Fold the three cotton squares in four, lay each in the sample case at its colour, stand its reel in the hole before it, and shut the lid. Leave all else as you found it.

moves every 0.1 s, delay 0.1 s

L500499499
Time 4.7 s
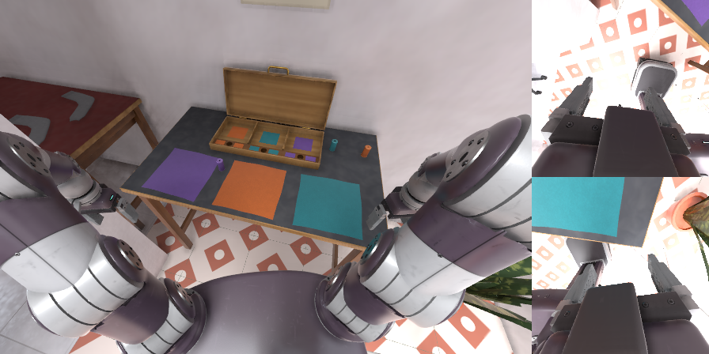C551 R586637315500600500600500508094e552534276 L386642323500600500600500508094e425542283 E495551

R500497499 L500497500
R500491499e500492500 L500491500e500492500
R500483499e501483501 L500483499e500483500
R501477500e500478500 L500477499e500478500
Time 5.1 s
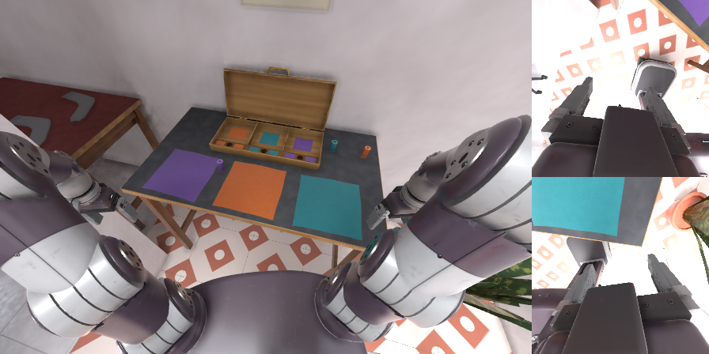C551 R586636315500600499600500508094e552535275 L386641323500600500600500508094e425543283 E495551

R501473499e498478497 L501473499e502477498
R500476499e498479498 L501476499e501478499
R500479499e500480500 L500479500e500480500
R500479500e500480500 L500479500e500480500
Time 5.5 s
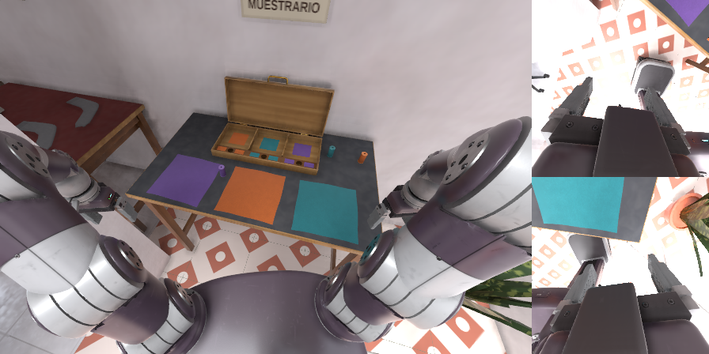C551 R586635315500600500600500508094e552535275 L386640323500600500600500508094e426543283 E495551

R500481500e501480501 L500480499e500480500
R500481499e501480501 L500480499e500480500
R500482499e501480502 L500481500e499480501
R500488499e503484503 L501488500e498484503
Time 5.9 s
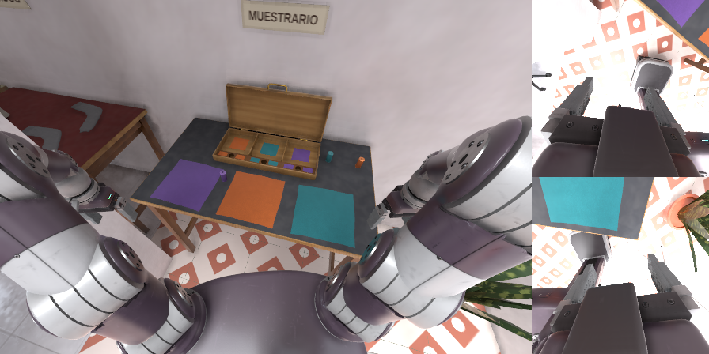C551 R586635315500600500600500508094e552535275 L386640323500600500600500508094e426543283 E495551

hold
L500500499
hold
R501499500
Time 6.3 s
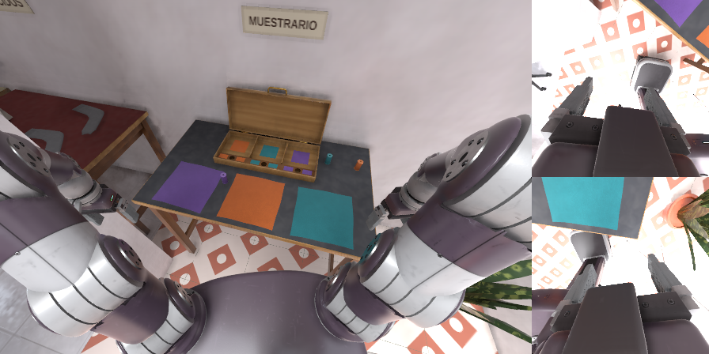C551 R586637315500600499600501508094e552534276 L386642322500600500600500508094e425542284 E495551

hold
B501501498
R500499499 B508506492
L500499500 B517515483
B527523474
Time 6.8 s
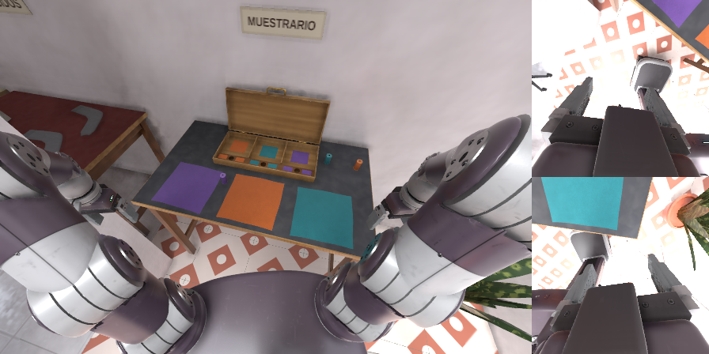C551 R586637315499600500600501508094e551534277 L386641323499600501600501508094e424542285 E495551

B535528466
B542533459
B546537455
B548538453
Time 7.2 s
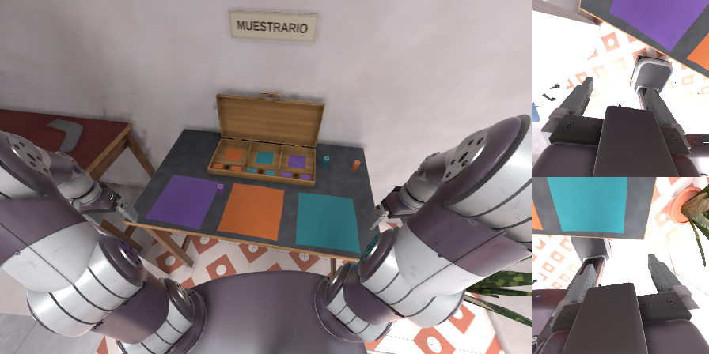C551 R586637315500600500600500508094e552534276 L386642323500600500600500508094e425542284 E495551

B547537453
B545536456
B539531462
B533526468
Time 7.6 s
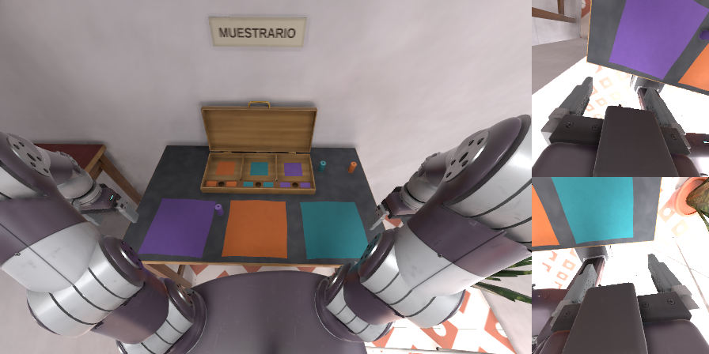C551 R587637315500600499600500508094e553534275 L387642322500600500600500508094e426542283 E495551

B524519476
B513511486
hold
hold
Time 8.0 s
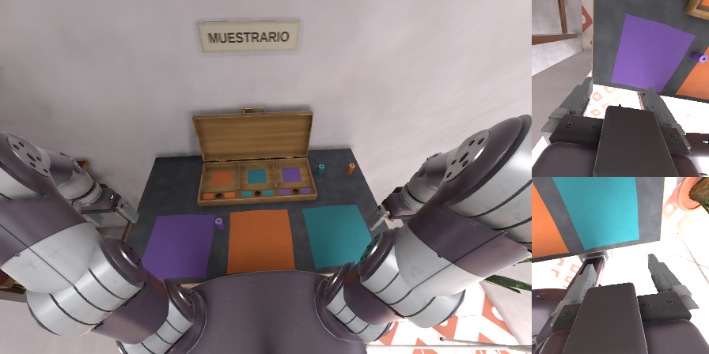C551 R587637314500600499600500508094e554534274 L387642322500600500600500508094e427542282 E495551

hold
hold
hold
E502504
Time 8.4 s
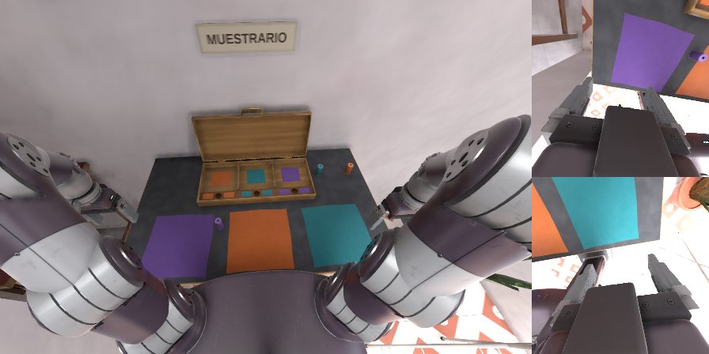C551 R586637315499600500600501508094e552534276 L386641323500600500600500508094e425542284 E495551

E510518
E518533
E519536
L500499499
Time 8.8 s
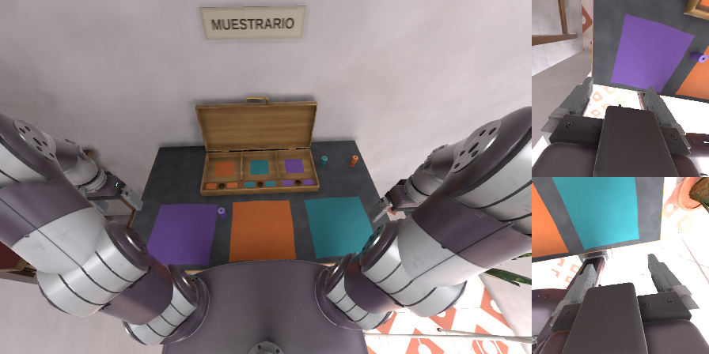C555 R589636313500600499600500504094e554533275 L390641327500600500600500504094e427541287 E497555

hold
hold
hold
hold
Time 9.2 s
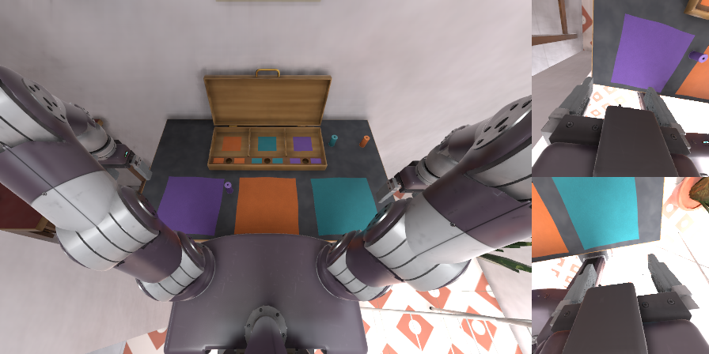C560 R593634310500600500600500500094e556532273 L394639333500600500600500500094e429540291 E500560

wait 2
R492506503500494500460 L511505499500506500460
R481513508500487500460 L523512498500513500460
R471521513500481500460 L536518499500520500468
R462527518501475500490e499506516 L547523499500526500500
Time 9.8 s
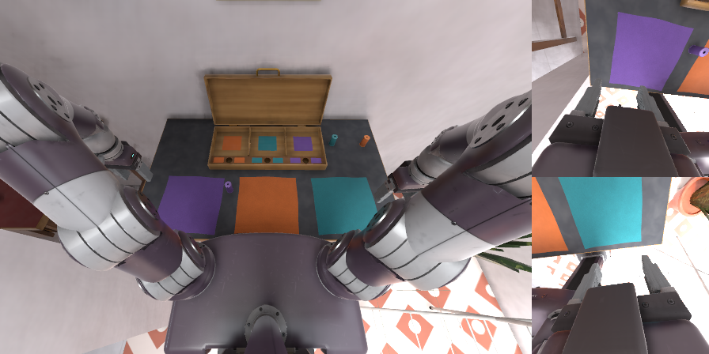C560 R589637312500600499600500509058e556532275 L399642333500600500600500490054e431539291 E500560

R457531519501471501500 L552527499500530500500
R456531518501470501500 L553527499500531499500
R455531518501470501500 L554527500500531499500
R455531517501470501500 L554528501500531499500
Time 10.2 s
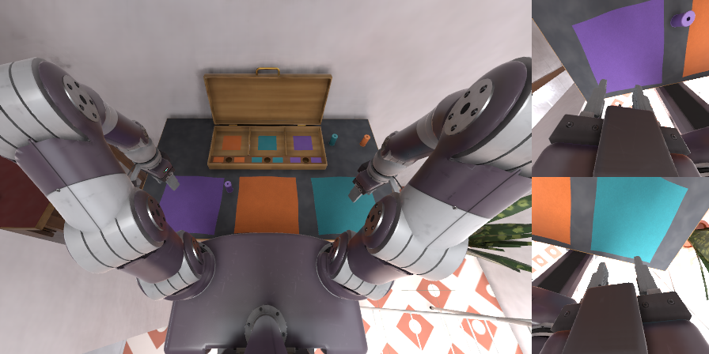C560 R571650320501600499587500548048e555534285 L420653333499600500586501449048e438540295 E500560

R455531517501470501500 L553528502500530498500
R454532516501470501500 L554528502500530498500
R454531515501470502500 L554527502501531498500
R455531514501470502500 L553527503501531498500
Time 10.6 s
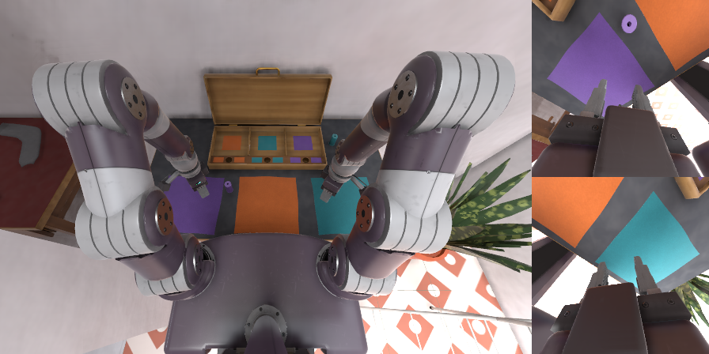C560 R551664327502600499557500582048e549542302 L444666334499600499554500416048e448545305 E500560

R456530512501471501500 L552527504500530499500
R458528511501473501500 L549525504500527499500
R466522509501478502500 L540519503500521498500
R477515505501485502500 L527513502501515498500
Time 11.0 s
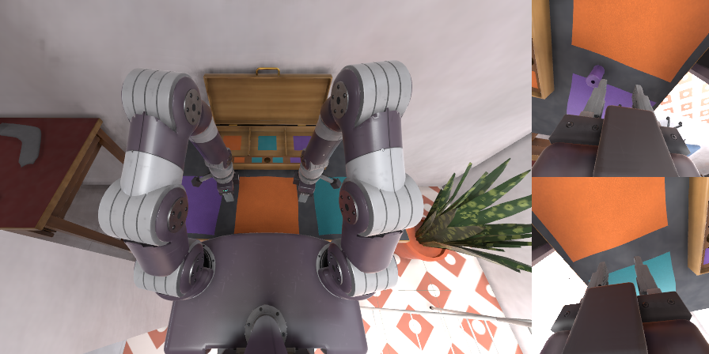C560 R532678333502600499517501599048e535553315 L467678335498600499512499401048e463555314 E500560

R488507501501493501500 L514506501501508498500
R496501500 L505501500
hold
hold
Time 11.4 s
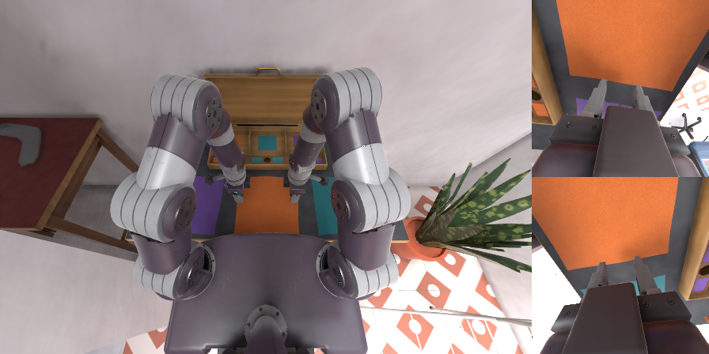C560 R526682335501600500503500600048e531557318 L475682336500600500497500400048e468558316 E500560

hold
hold
R500499499500499500500 L500499499
R500499498
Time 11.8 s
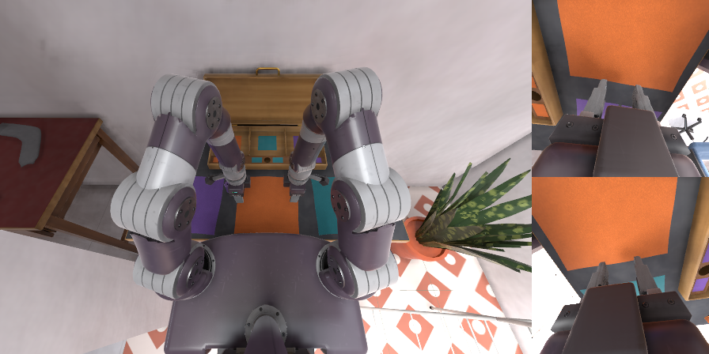C560 R526682335500600500503500600048e531557318 L475682336500600500498500400048e468558316 E500560

L500498499
R500499499
hold
hold
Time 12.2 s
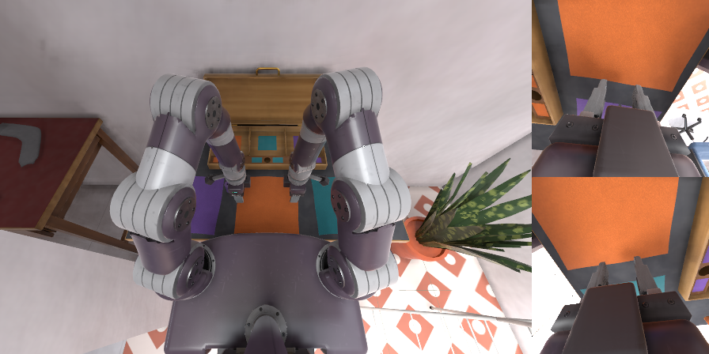C560 R526682335500600500502500600048e531557318 L475681336500600500498500400048e468558316 E500560

R501505497 L500506498
R501515493500501500500 L501517495500501500500
R502521491 L502524494
R502523490500501500500 L502525494
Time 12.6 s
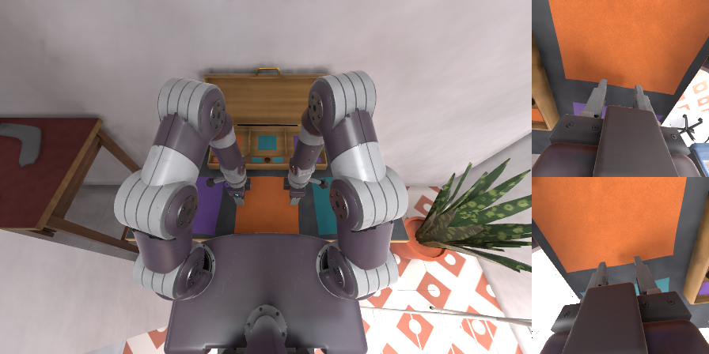C560 R527686333500600499503501600048e530559320 L475687335500600499497499400048e469561318 E500560

R502517491 L501518495
R501508495501501500500 L500509497
R500503498 L500503498501501500500
R500502499500500500500 L500501499
